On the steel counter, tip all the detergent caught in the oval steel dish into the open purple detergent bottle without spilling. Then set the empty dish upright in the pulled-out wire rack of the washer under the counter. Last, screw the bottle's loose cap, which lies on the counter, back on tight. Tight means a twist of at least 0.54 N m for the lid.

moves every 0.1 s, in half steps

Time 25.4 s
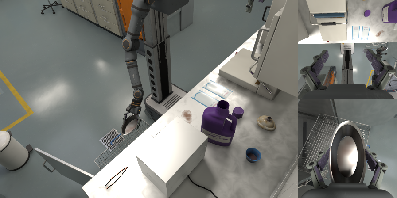C548 R436797456466575443414500551093e451690538 L612629497500600501429500430106e584595570

hold
hold
hold
R500498502 L498500508
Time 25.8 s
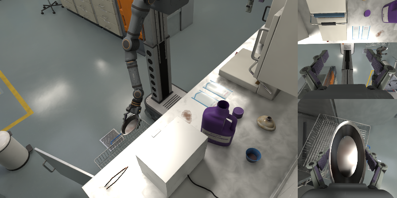C548 R436797456466575443414500551093e451690538 L612629497500600501429500430106e584595570

R500504502e506508496 L498506508e498500502
R500512504e504516498 L498514508e498510502
R500522504e502526498 L500526508e500526500
R500532504e502538500 L500536508e502540498
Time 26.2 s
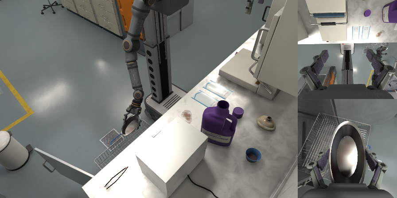C548 R436800457466575443414500551093e451691538 L612632497500600500429500430106e584595571

R500544502e506548498 L500546508e500546500
R500556502e512556494 L500558508e500554500
R500564502e520562490 L498566508e500562498
R500566502e518564492 L498568506e502566496
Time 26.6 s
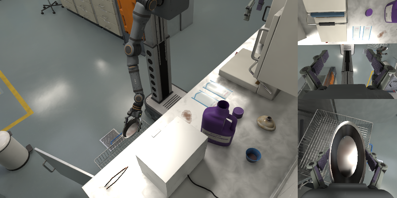C548 R436809457466575443414500551093e453699538 L612641498500600501429500430106e583603571

R500564504e512564494 L498566506e502568496
R502558502e506562496 L498562508e502566498
R500556504e502560498 L498558508e502566498
R500556504e502560498 L498558508e502564498
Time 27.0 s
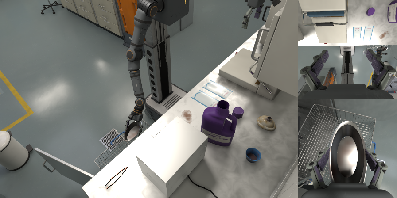C548 R436819457466575443414500551093e454709537 L612651497500600501429500430106e583612571

R500556502e504560498 L498558508e502566498
R500558502e506562496 L500560508e502566498
R500556502e502560498 L500558508e502566498
R500556502e504560498 L500560508e502566498
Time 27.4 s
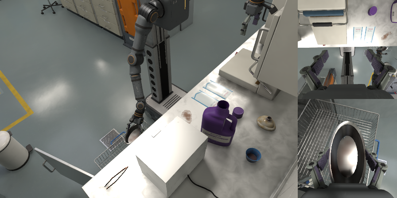C548 R436829456466575443414500551093e454719537 L612660497500600501429500430106e583622571

R500554502e500560500 L498558508e502564498
R500556502e502560498 L498560508e502566498
R500558502e504562498 L498560508e502566498
R500558502e504562498 L498562508e502568498
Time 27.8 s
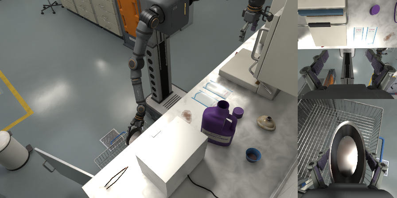C548 R436838456466575443414500551093e454728537 L612670498500600501429500430106e583631571

R500560502e504562498 L498562508e502568498
R500558504e502562500 L498562508e502568498
R500558504e502562500 L498560508e502566498
R500558502e504562498 L498562508e502566498
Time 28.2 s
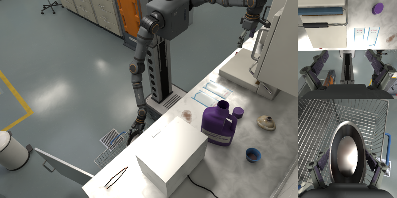C548 R436848457466575443414500551093e454738537 L612679498500600501429501430106e583641571

R500556502e502562498 L498558508e502566498
R500556502e502560498 L500560506e502566498
R500554502e502560500 L500558506e502564498
R500556502e504560498 L500558506e502564498
